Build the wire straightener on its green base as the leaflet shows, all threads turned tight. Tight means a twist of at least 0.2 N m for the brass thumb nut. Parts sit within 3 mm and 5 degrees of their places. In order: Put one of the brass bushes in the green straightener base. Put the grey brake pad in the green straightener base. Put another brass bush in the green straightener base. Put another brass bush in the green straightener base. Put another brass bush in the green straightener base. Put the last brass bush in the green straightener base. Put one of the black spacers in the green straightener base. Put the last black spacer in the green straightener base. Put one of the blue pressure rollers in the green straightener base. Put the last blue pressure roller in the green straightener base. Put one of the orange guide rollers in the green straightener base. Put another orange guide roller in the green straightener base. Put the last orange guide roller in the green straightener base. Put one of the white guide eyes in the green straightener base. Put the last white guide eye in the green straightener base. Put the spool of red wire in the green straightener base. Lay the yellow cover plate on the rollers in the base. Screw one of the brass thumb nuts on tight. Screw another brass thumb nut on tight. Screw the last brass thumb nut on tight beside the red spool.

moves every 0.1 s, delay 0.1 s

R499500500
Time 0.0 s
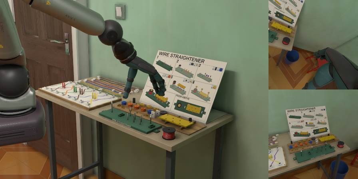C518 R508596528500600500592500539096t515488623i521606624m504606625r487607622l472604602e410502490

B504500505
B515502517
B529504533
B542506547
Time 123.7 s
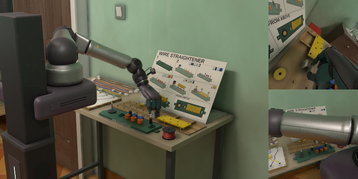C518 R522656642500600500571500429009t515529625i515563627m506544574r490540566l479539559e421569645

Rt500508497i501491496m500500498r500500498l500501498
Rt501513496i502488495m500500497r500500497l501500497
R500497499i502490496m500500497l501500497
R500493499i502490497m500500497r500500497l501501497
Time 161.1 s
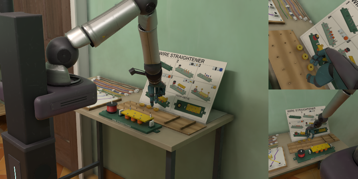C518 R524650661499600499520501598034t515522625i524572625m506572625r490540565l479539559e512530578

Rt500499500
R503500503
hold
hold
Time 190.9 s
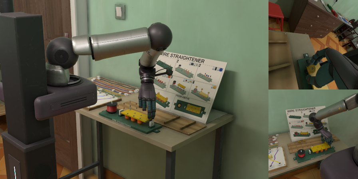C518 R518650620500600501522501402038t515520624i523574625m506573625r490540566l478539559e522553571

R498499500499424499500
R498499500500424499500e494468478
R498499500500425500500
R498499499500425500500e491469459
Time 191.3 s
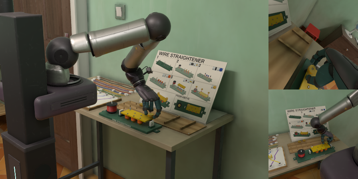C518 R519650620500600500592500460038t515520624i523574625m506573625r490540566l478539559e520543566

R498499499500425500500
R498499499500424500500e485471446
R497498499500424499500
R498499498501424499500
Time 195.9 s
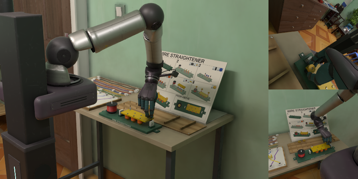C518 R519650620500600500470500405019t515530624i523564625m506564625r490540565l479539558e515539583

R499500499500512500500t502517495i499492498m500491497r500500497
R500500499500533500500t502519494i499491497m500490496l501500498e507510486
R500500499500553500500t502520493m499489496r500500497l500500498
R500500499500565500500l500500498
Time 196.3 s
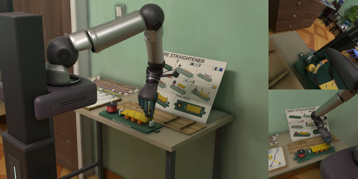C518 R519650620500600500453500412018t515530624i523563625m506564625r490540561l479540555e517541580

R500500499500570500500t502519494r500501497l500500498
R500499498501572500500t502521493i499491498m500488496r500501497l500501498
R500499498501573500500t502524491i499490497m500487495l500501498
R500499498501573501500t502527489i498488496m500486494r500501498e501494443
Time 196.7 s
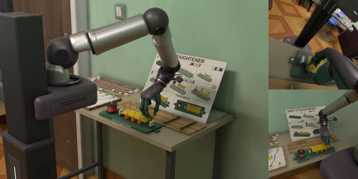C518 R519650620501600500405500468018t515530624i524563625m506564625r490541558l479540553e519542567

R500500498501573501500t503527490i498489496l500501499
R499500499500572501500r500501499
R499499499500572500500r499501499l500501499
R499499499500573500500
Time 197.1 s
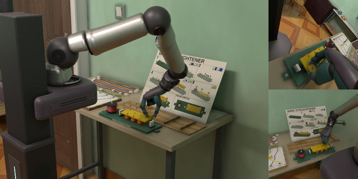C518 R519650619500600500411500546017t514531624i524563625m507564625r490542556l478541551e518538550

R499499499501573500500t503524491i498491497m498487494r500501499
R499500499501573500500t503519494i499494498m499489496
R499499499500573499500r500501500
R499499499500573499500
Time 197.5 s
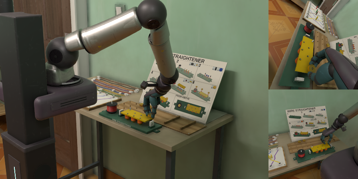C518 R518650619499600500471500596018t515530624i524563625m506564625r490543556l478542551e512530539

R499499499500572499500t502522492i498492497m499488495
R499499499500572499500t503526490i498491497m499487494e503501509
R498500499500572499500t503528489i498490497m499486494
R499500499499572499500
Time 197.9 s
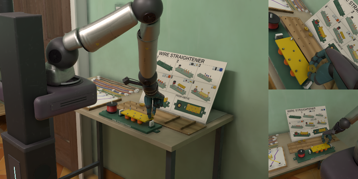C518 R518650620499600501548500588018t515530624i523562624m507563625r490543556l478542551e512529541

R499499499499572499500e518523543
R499499500499572499500
R499499500499573499500e517531553
R499500500499573499500
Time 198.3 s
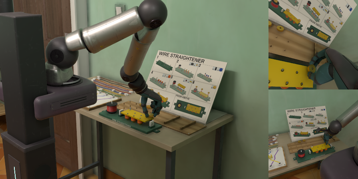C518 R518650620499600501596500527017t515530624i523563625m507564625r490543556l478542551e517536554

R499500500499572500500e511534548
R499499500499572500500
R499499500499572500500e507535533
R499500501499573500500
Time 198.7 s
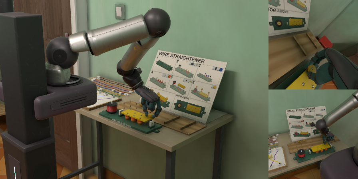C518 R518650620500600501581500442017t515530624i523563625m507563625r490543556l478542551e520546567

R499500501499573501500
R499500501499573501500e505532509
R500500500499573501500e504525503
R500500500500573501500e503516499
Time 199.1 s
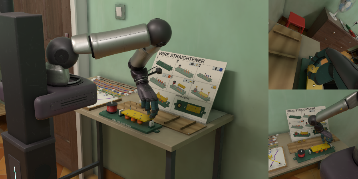C518 R518650620501600500525500403017t515530624i523563625m507563625r490543556l478542551e522556571

R500500500500573500500
R500500500500573500500
R500500500500573500500
R500500500501573500500
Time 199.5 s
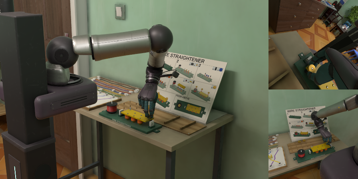C518 R519650620501600499448500414017t515530624i523562625m507563625r490543556l478542551e523559567

R500500500501573500500e502517451
R500500500501573500500
R500500500501570501500i499492498
R500500500501564501500
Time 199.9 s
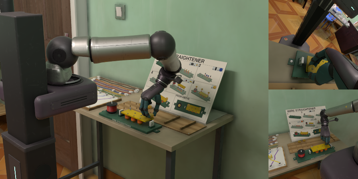C518 R519650619500600499403500476017t512530624i523561624m507564625r490543556l478542551e523563550

R500499501501556500500t508528489i499494498m499484493
R500499502501549499500
R501499502501542499500
R501499501501538499500t511528489m498482492
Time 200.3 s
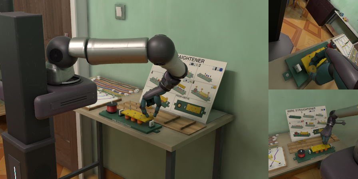C518 R518650619500600499407500536016t510531624i524560624m508565626r490543556l478542551e521561536

R501499501501530500500
Rt513527489
Ri497492497
R500499501501504499500
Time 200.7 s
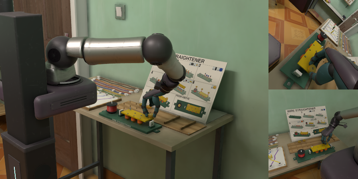C518 R518650619499600499421499562016t509532623i525561625m507566626r490543556l478542551e519560530

Rt514526489
hold
Rt515527489m498481491
R500499501500507499500e497500493
